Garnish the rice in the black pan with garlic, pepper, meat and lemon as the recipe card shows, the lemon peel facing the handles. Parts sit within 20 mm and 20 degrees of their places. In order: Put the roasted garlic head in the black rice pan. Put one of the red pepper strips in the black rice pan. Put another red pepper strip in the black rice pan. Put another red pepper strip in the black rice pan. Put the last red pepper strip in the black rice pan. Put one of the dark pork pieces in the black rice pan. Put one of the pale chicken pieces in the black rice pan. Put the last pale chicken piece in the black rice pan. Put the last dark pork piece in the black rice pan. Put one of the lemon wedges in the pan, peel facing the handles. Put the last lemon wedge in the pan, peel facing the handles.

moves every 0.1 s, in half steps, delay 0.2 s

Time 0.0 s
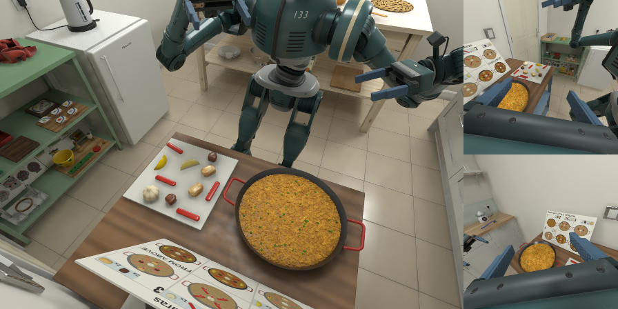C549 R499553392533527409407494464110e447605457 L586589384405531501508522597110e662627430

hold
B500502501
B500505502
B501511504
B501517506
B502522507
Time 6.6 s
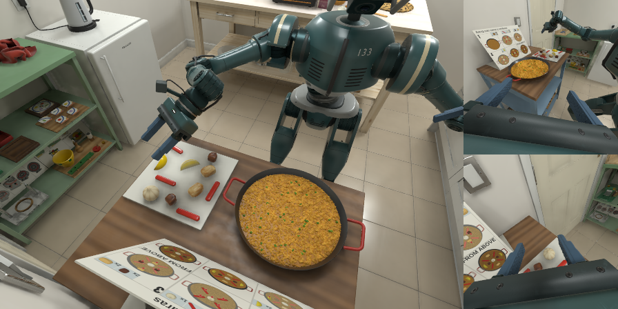C549 R448615351429555456447500585067e473613443 L642606362406531489496522597110e712644417

R473602491
R482588492
R490570494
R495536497
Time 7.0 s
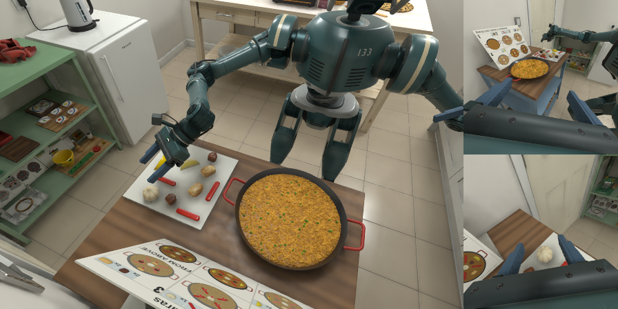C549 R441637349428556459450499587067e474618445 L642606362406531489496522597110e712644417

hold
hold
R496522491498500499496
R491546483e506504490
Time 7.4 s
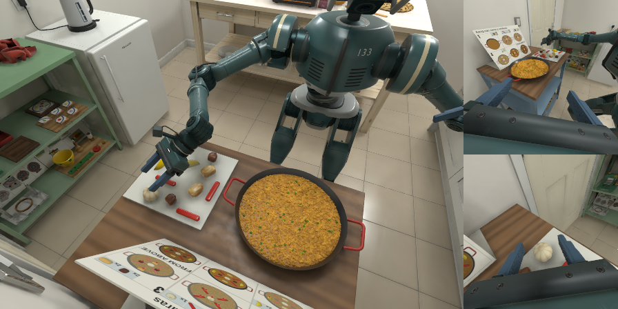C549 R441644348428556459450500587067e475621445 L642606362406531489496522597110e712644417

R487560483501500498496e505500487
R487552487500500500496e506504490
R490542494500500500497
R497528498500500500496
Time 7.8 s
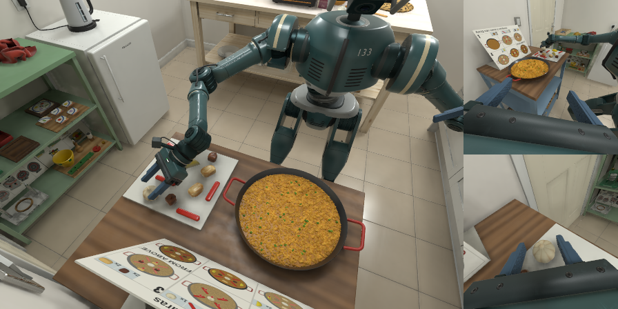C549 R438653345428556459450500587059e476622443 L642607362406531489496522597110e712644417

R500516500
R500506500500500500496
hold
R500500500500500500496
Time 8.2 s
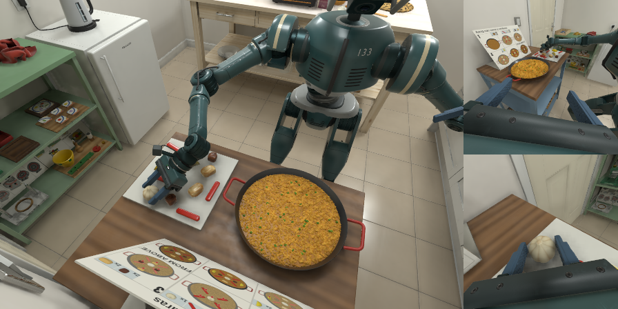C549 R437659345428556459450500587052e477624442 L642606362406531489496522597110e712644417

hold
R500500500500500500496
hold
hold
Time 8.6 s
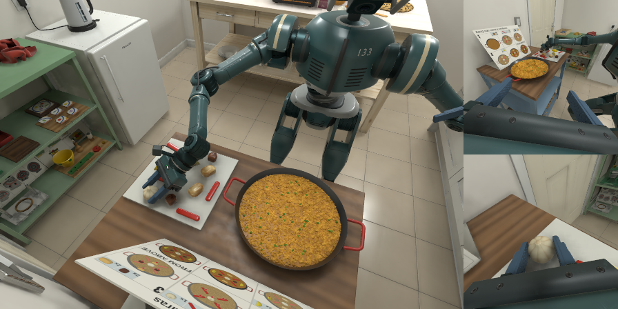C549 R437659345428556459450500587047e477624442 L642606362406531489496522597110e712644417

R500486500
R501462498
R505444499
R514442499
R513456498
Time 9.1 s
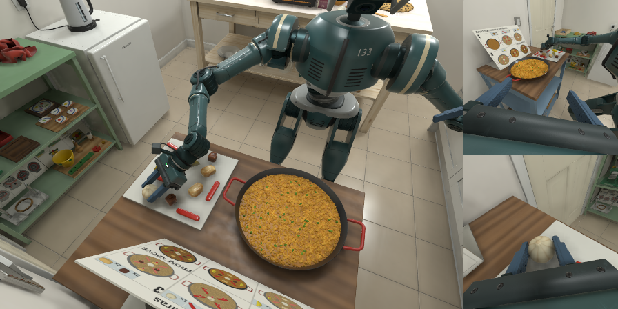C549 R437655344428556459450500587047e476623442 L642606362406531489496522597110e712644417

R508478498
hold
R500500500
hold
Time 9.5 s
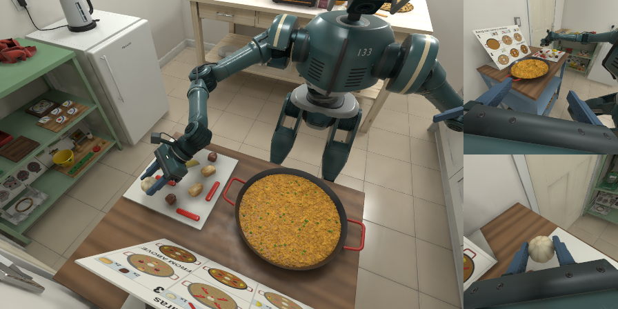C549 R440646344428556459450500587047e476620442 L642606362405531489496522597110e712644417

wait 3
R497500501
hold
R500500500
hold
R504498500500498500500
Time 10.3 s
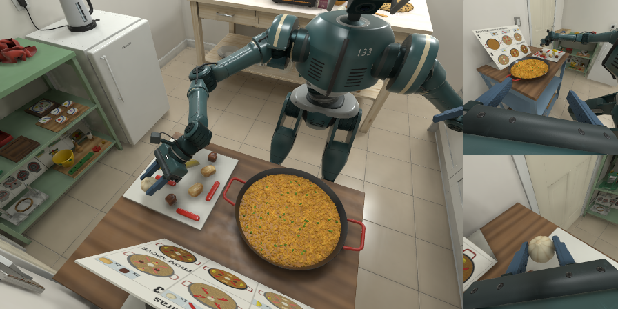C549 R440646344428556459450500587047e475620442 L642606362406531489496522597110e712644417

R523492497500492500500
R545484494500484500500
R574482488500474500500
R594488483500466500500
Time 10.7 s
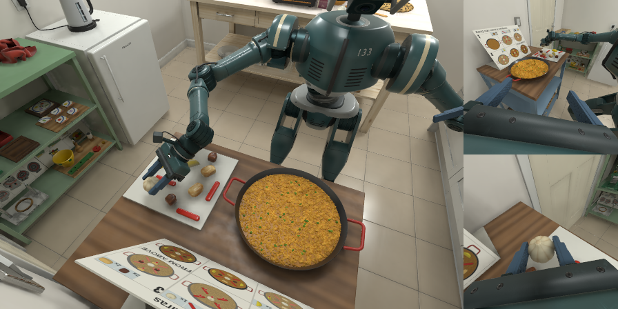C549 R443645344430556456447500585047e475620443 L642606362406531489496522597110e712644417

R603494482500462500500
R604498480500460500500
R606500481500460500500e498498503
R605500483500462500500
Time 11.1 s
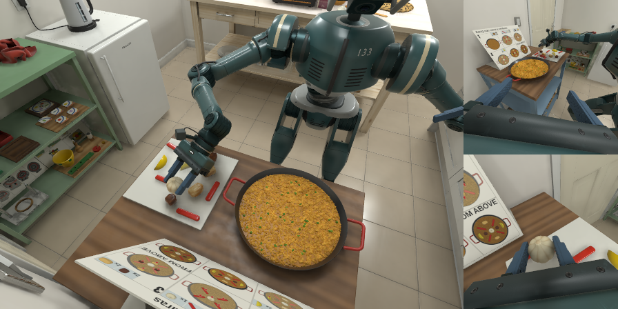C549 R463643341443556440427500569047e474620446 L642606362405531489496522597110e712644417

R605500483500462500500
R606502481501460498500
R606502481500460500500
R605504483500462500500
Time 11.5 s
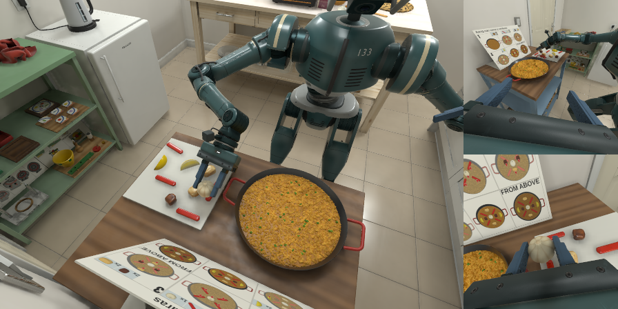C549 R486643337462556426411500545047e474621446 L642606362405531489496522597110e712644417

R607506484500462500500e508502482
R607506484498460499500e510500478
R606506486498460499500e512502475
R606512486501462498500
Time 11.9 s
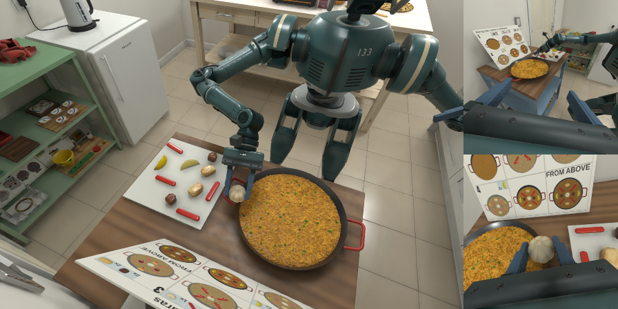C549 R509644333485556418402500518047e476622442 L642606362406531489496522597110e712644417

R607516484500462500500
R604520485500462500500
R585528485500468500500
R564534486500476500500
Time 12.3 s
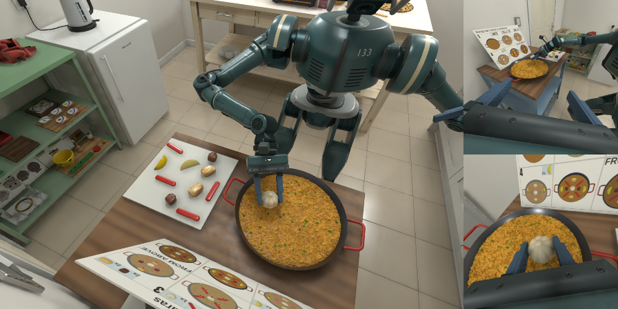C549 R532647330509556418401500489047e480623436 L642606362406531489496522597110e712644417

R537534492500486500500e513508487
R515526495
R502514497
R501508498500500500514
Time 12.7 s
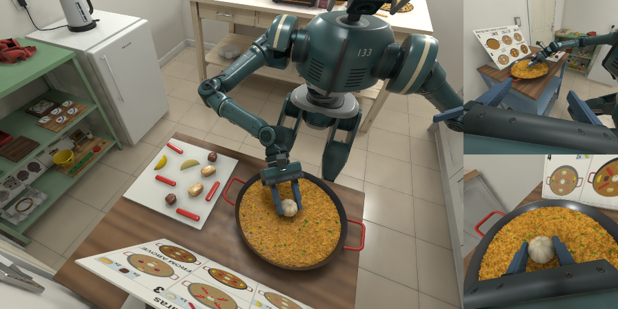C549 R543653328522556420403500474047e484626431 L642606362406531489496522597110e712644417

hold
hold
hold
hold
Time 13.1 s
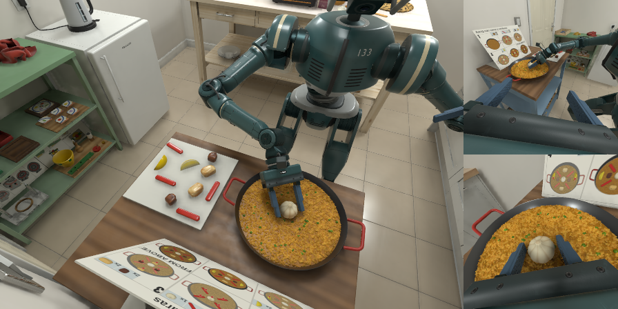C549 R544655328522556420403500474061e485627430 L642606362406531489496522597110e712644417

hold
R497474505
R490448513500502500500
R471426522500506500500
R449424531500510500534
R425430537500514500500e461460547
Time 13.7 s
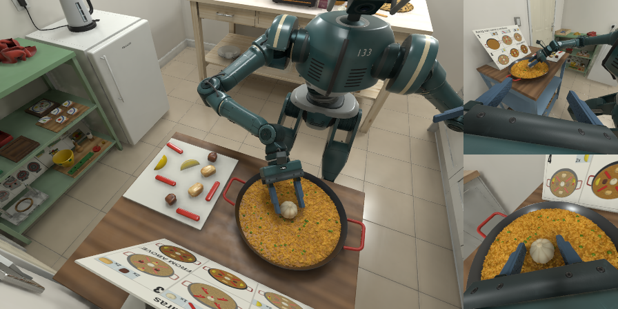C549 R543649329521556420403500474061e483624431 L642606362405531489496522597110e712644417

R409450539500518500500e458460559
R400466539500520500500
R396476539500522500500
R393482539500522500500
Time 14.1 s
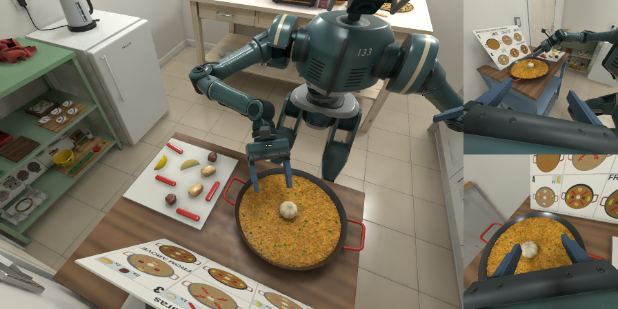C549 R528635336513556418401500485084e475616440 L642606362405531489496522597110e712644417

R394488538500522500500
R393492537500522500500
R390498537500522500500
R390502537500524500500e490482561
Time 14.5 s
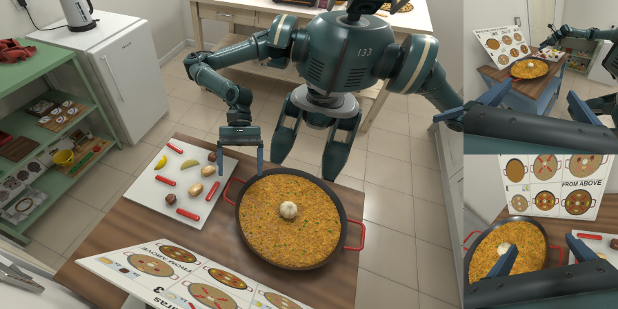C549 R505631344500555417400500500095e469613455 L642606362405531489496522597110e712644417

R390506537500524500500
R393510537500522500500
R392516534500522500500
R393524532500522500500
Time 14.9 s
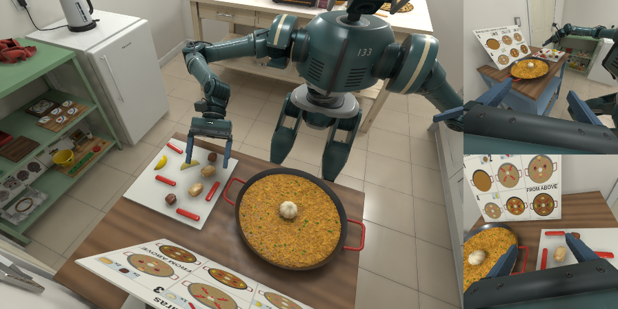C549 R482631352486555418402500518095e467610469 L642606362405531489496522597110e712644417

R397534530500522500500
R407552524500520500500
R422568514500516500500
R452570502
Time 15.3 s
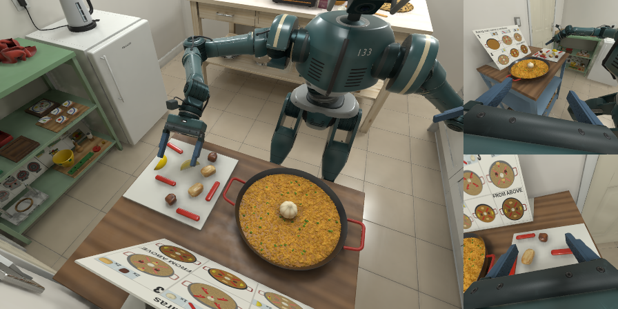C549 R459636359473555421406501533095e467609477 L642606362405531489496522597110e712644417

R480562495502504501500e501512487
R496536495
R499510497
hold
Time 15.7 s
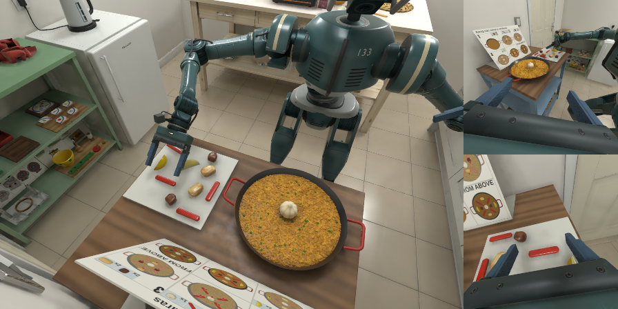C549 R447650360467556424408501540095e467612477 L642606362406531489496522597110e712644417

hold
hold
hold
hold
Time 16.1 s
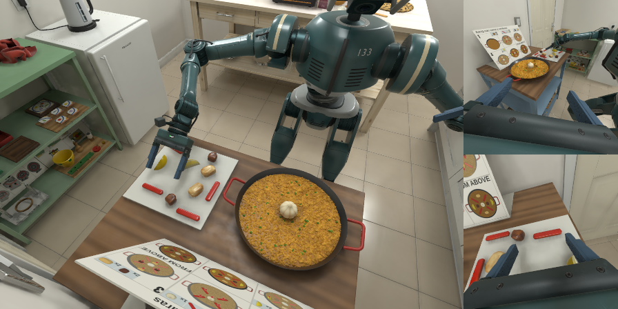C549 R447652360466556424409500541095e467612477 L642606362406531489496522597110e712644417

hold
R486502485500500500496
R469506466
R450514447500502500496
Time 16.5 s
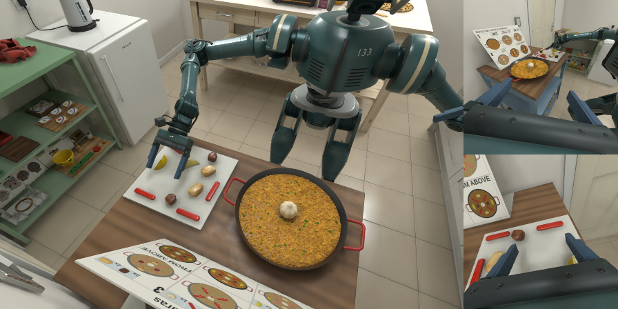C549 R447652360466556424409500541095e467612477 L642606362406531489496522597110e712644417

R441518439
R449522449
R466522464500502500500
R482522483
